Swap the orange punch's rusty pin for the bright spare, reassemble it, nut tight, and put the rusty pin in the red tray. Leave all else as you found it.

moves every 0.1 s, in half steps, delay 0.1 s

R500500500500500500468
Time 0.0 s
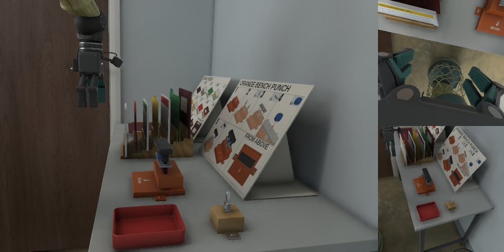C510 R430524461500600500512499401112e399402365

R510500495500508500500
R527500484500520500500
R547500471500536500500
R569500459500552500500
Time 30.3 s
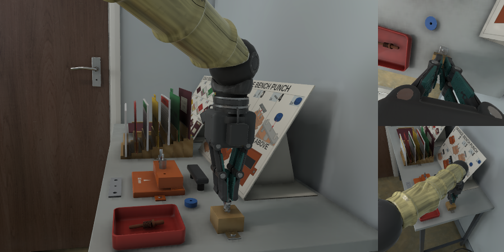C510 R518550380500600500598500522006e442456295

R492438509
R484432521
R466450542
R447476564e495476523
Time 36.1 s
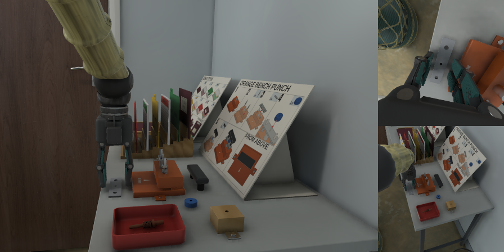C510 R456564418501600500598499522044e440439321

hold
R500500500500500500500
R500500500500500500477
hold
hold
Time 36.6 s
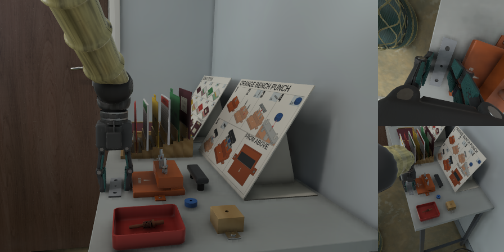C510 R456565418501600500598499522041e440439321

hold
hold
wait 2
R502500501500500500490
hold
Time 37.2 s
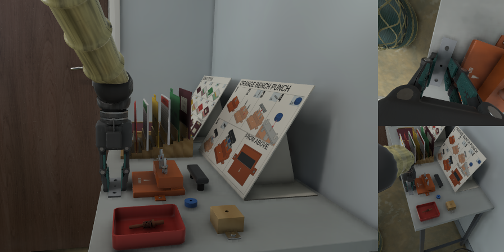C510 R456565418501600500598499522028e440439321

hold
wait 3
R499482502
R499460502e489490481
R500432500
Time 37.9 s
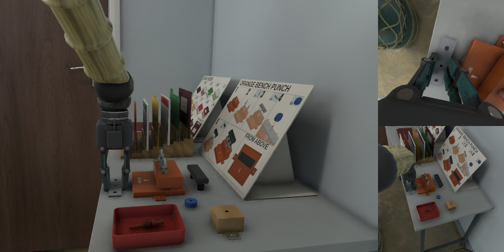C510 R456563419501600500598499522027e440439321

R504416500
R520410506e477478476
R540418511
R566444516
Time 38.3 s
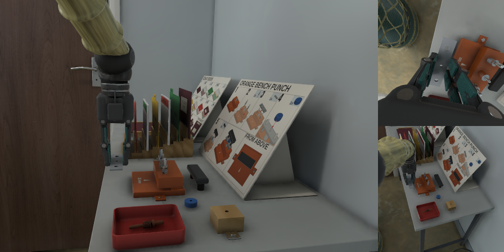C510 R458546419501600500598499522027e434434315

R582470520
R591490521e528528523
R590500519
R562514514
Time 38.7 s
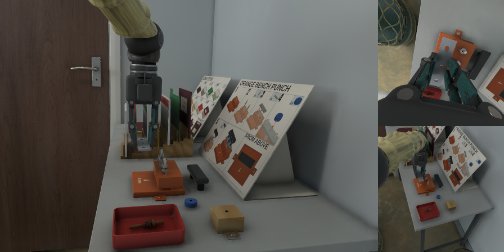C510 R475538423500600500598500522027e437436318

R534522510501500498500
R514518504
hold
hold
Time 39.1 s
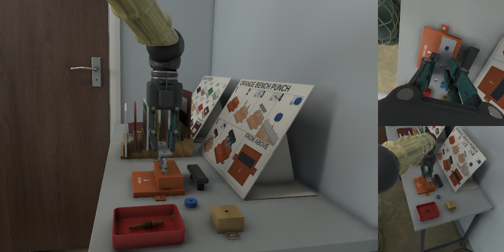C510 R484541425500600500598500522027e441441322

hold
hold
R498504499
R498508499
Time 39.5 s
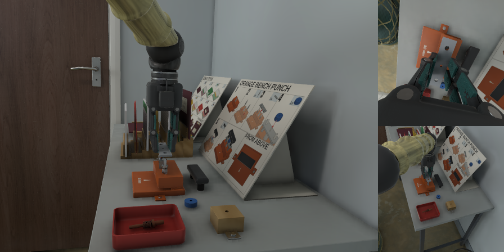C510 R484541425500600500598500522027e441441322

R500510500
R500508500
R499508502
R499508502
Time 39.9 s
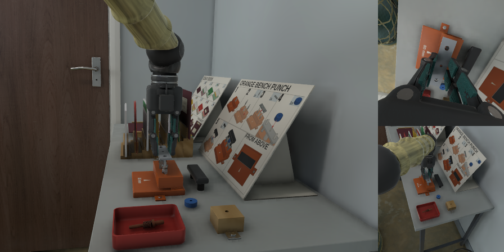C510 R484544424500600500598500522027e442441322

R500510500
R500510500
R500508500
R500508500e506508499
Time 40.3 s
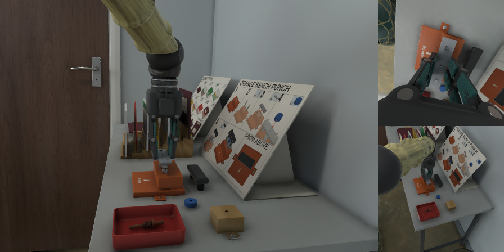C510 R484546424500600500598500522027e442442322

R500508500e506508499
R500510500500500500512e503506502
Re502502501
hold
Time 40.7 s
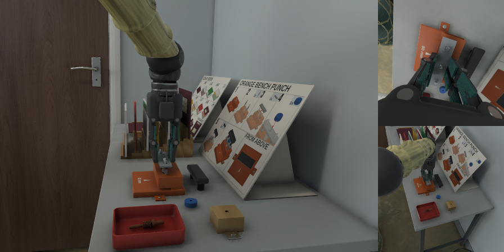C510 R484548424500600500598500522032e443443322

hold
hold
hold
R497482501
R501464498500502500500
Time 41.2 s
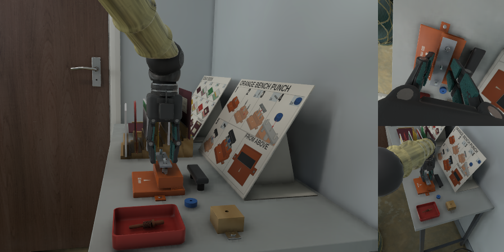C510 R484548424500600500598500522040e443443322

R511452483500512500500
R523452465500522500500e481482471
R537468443500534500500e482488462
R546488428500546500500e484492459
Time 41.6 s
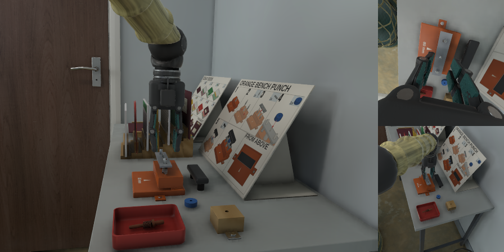C510 R487538419500600500600500510040e439439316

R548502421499550502500e485496460
R548508421497548501500e488500464
R542526434498540499500
R532546449498532499500
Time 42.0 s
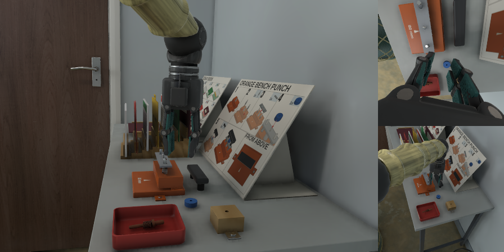C510 R497538404500600500597500477040e436439310

R518552471498518499500
R506542490500506500500
R499522497
hold
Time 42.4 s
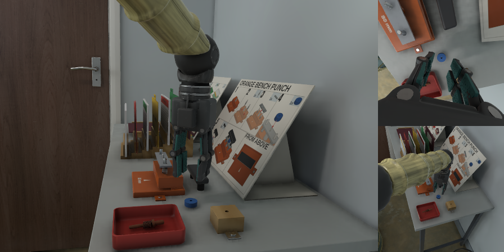C510 R501548397500600500593500463040e438441308

hold
hold
hold
R502518501
R502536501e513516506
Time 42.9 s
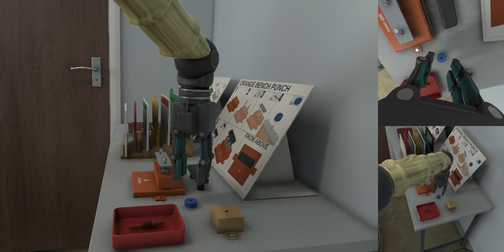C510 R501549396500600500593500463040e438442308

R502546501498500499500e516520505
R499546502
R499542502
R500536500
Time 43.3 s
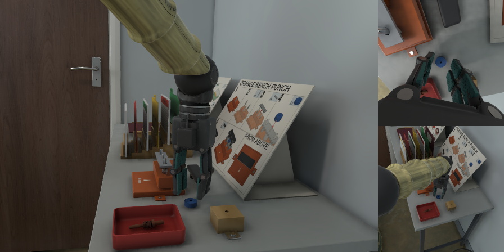C510 R502560397500600499593500463040e442446310

R500520500
R498506499
hold
R500500500500502500477
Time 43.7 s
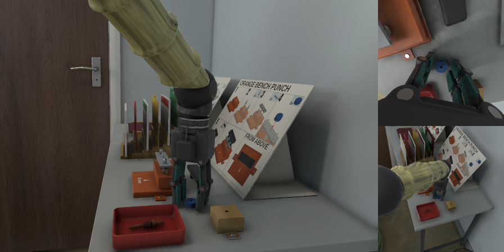C510 R502563397500600499593499463040e443447311

hold
hold
hold
hold
